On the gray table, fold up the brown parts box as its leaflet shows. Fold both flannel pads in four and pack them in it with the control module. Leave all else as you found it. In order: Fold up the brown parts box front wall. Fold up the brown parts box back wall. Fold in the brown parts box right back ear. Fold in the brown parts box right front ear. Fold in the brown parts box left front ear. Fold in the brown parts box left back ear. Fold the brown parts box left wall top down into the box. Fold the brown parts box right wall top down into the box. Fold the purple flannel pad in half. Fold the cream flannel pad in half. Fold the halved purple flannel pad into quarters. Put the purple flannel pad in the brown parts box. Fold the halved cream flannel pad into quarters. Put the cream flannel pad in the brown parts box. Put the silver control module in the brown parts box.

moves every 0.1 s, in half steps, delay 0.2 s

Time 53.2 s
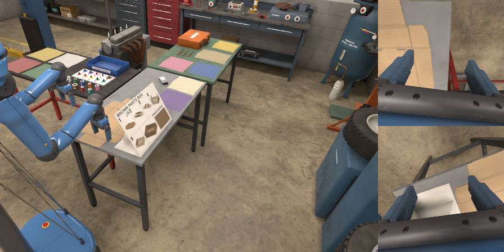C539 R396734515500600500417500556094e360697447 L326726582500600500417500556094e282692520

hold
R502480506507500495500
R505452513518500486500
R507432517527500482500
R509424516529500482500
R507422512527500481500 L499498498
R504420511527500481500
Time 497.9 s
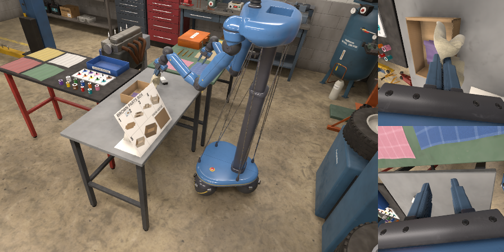C539 R542734776459590511582542462037e610720715 L450723682458588519574546451006e535709633

L436496476510486503500
L435496477509488505500
L429496483508494510500
L423496490507498512500
L419496492506498515500
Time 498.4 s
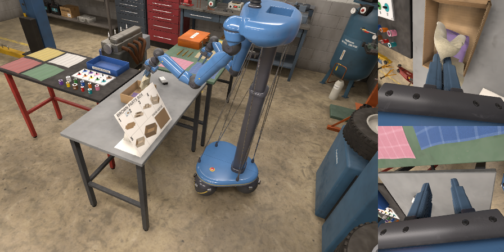C539 R542734776459590511582542462037e610720715 L431722675452585521578552465006e526705631

L421496495507500517500
L431498506507500517500
L445500518507500517500
L451502522507500519500
L451502524507500519500
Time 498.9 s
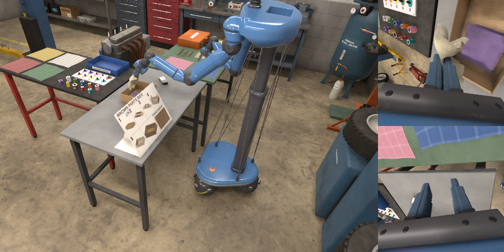C539 R542734776459590511582542462037e610720715 L411722675441577526570564469006e517698630

L455504522507500517500
L459506521507502517500
L460508518507502517500
L460510518506500515500
L462520518506500515500
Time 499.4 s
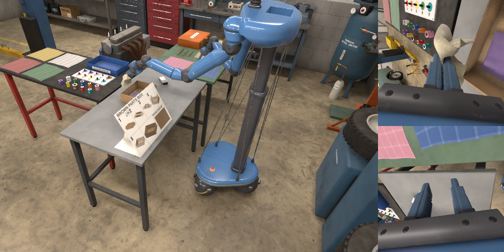C539 R542734776459590511582542462037e610720715 L398723681430564531559576474006e513694632

L468528517507500517500
L482522509
L495508504501500504500
hold
hold
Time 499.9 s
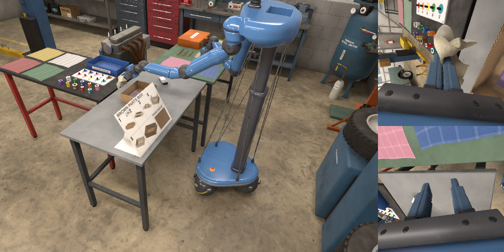C539 R542734776459590511582542462037e610720715 L389729685423555534550584478006e508688634

hold
hold
hold
hold
hold
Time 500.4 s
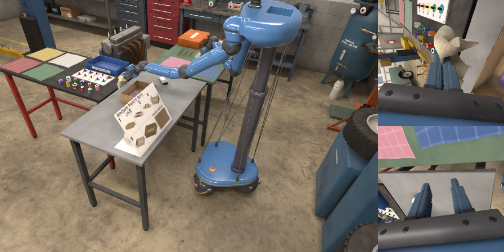C539 R542734776459590511582542462037e610720715 L390728685423554534550584478006e508688634

hold
hold
hold
L500502500
L498512501501500504500
L496524501503500507500
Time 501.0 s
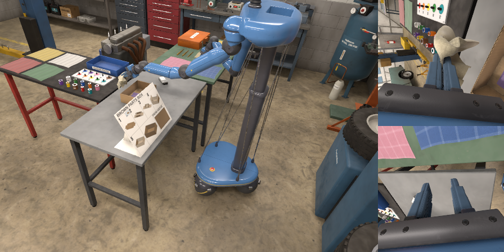C539 R542734776459590511582542462037e610720715 L390729685423554534550584478006e508688634

L504530499
L513532495
L524536490499500496500
L531536485497500493500
L536536483497500493500
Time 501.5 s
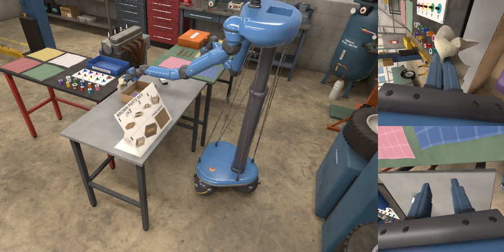C539 R542734776459590511582542462037e610720715 L390735684422552535547586479006e509689634

L540538482497500493500
L542538481496500489500
L544538480493500483500
L544536480493500481500
L544534480492500480500
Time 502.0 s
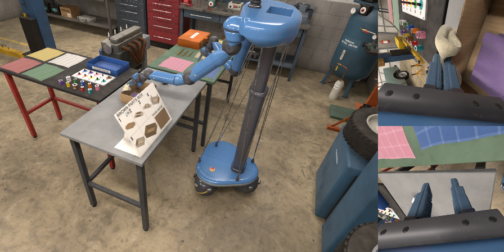C539 R542734776459590511582542462037e610720715 L400746680426559533554581476006e517698631

L544532480491500478500
L543528483488500477500
L539526484488500475500
L537524485490500474500
L533524485491500478500
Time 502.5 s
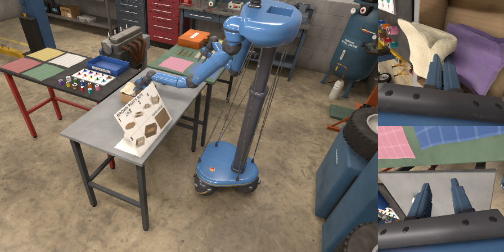C539 R542734776459590511582542462037e610720715 L411754675438573528567568470006e522702629

L527522487493500481500
L516514491
hold
hold
hold
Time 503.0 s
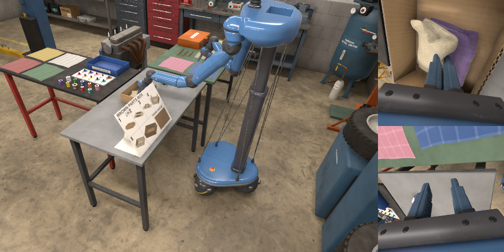C539 R542734776459590511582542462037e610720715 L420761671454586521579551465006e521702629

hold
L507506497497500497500
L517512493
L517514493499500496500
L511514496499500496500
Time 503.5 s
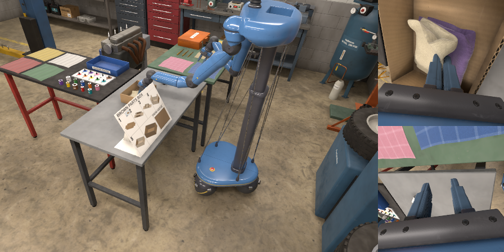C539 R542734776459590511582542462037e610720715 L421762671455587520580549464006e521702629

L506508498
hold
L502500499
hold
L500500500499500498504
L500502500499500496500
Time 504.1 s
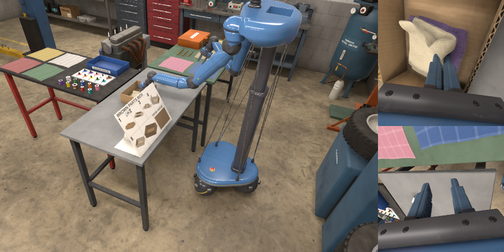C539 R542734776459590511582542462037e610720715 L424764670457588519580547464006e523703628

L500504500497500493511
L498504501496500491500
L496500501497500493500
L500498500498500494500
L501492497499500496500
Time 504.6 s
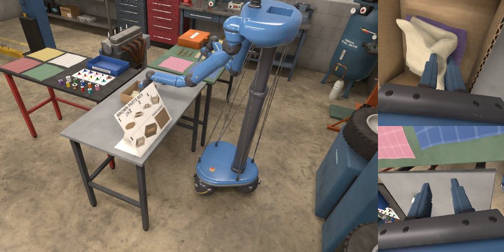C539 R542734776459590511582542462037e610720715 L423765670462591517583542463017e520701630

L505486496499500496500
L507478497
L511470496
L513464495
L511460496499500498500
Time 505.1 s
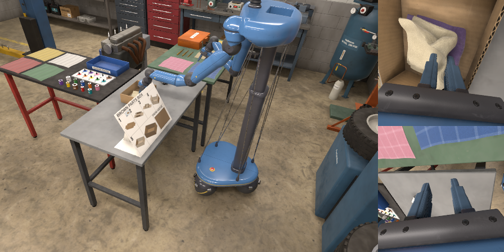C539 R542734776459590511582542462037e610720715 L424762669464592516584539462017e519700630

L511458496499500496503
L511452500499500496500
L510454503499500496500
L507472501
hold
